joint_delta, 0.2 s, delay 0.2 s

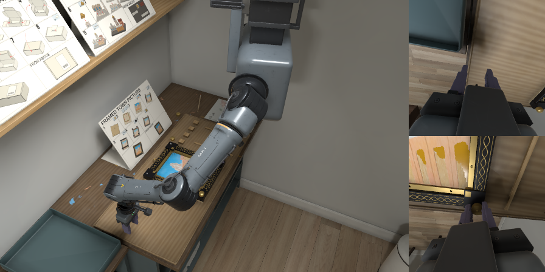R joints -24 30 -51 113 6 -75 51, 124 -112 70, 0 0 -100, 0 -100 0, 25. L joints 43 48 -70 73 -64 -23 87, 451 364 104, 0 0 -100, -30 -95 0, 42. Torso joints 645. Base. Camera 62 1143 1370, 9 -73 -68, -99 -14 2

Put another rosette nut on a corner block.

R498497507491496508498476 B500500500
